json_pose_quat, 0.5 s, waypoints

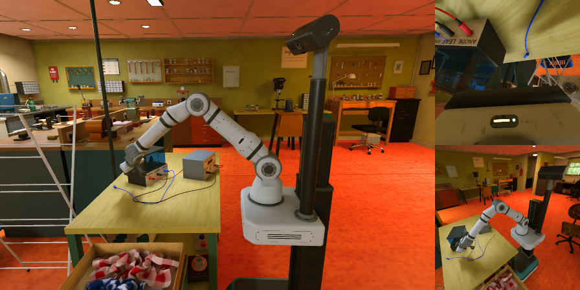R 755 -149 115, 43 -61 -66, 59 75 -31, 29. Base. Camera 224 998 569, 5 -96 -26, -100 -5 -1
{"arm": {"position": [0.755, -0.149, 0.115], "rotation": [0.317, 0.241, 0.880, -0.260], "gripper": 0.029}, "base": [0.000, 0.000, 0.000]}

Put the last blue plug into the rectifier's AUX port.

{"arm": {"position": [0.867, -0.184, 0.080], "rotation": [0.352, 0.407, 0.825, -0.172]}}
